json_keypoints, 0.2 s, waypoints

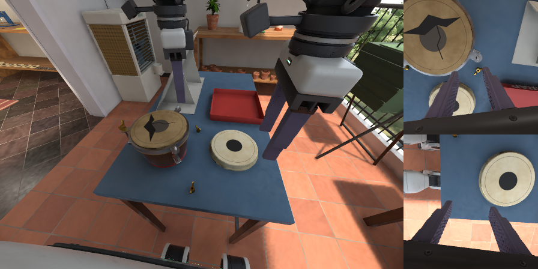R 361 -103 191, 0 0 -100, 100 -8 0, 70. L 520 129 190, 0 0 -100, 96 28 0, 45. Base. Head 8 46. Camera 150 12 405, 69 10 -72, 14 -99 0
{"right": {"points": [360.8, -102.6, 311.0, 316.1, -98.9, 191.0, 405.6, -106.3, 191.0]}, "left": {"points": [520.2, 129.5, 310.2, 551.5, 138.2, 190.3, 489.3, 120.2, 190.2]}, "base": [0.0, 0.0, 0.000], "head": [0.140, 0.803]}

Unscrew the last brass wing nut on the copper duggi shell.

{"right": {"points": [360.5, -102.7, 311.2, 315.8, -99.2, 191.1, 405.3, -106.5, 191.2]}, "left": {"points": [491.5, 167.8, 310.2, 523.7, 164.0, 190.2, 459.5, 172.9, 190.2]}, "base": [-0.2, 0.0, 0.000]}
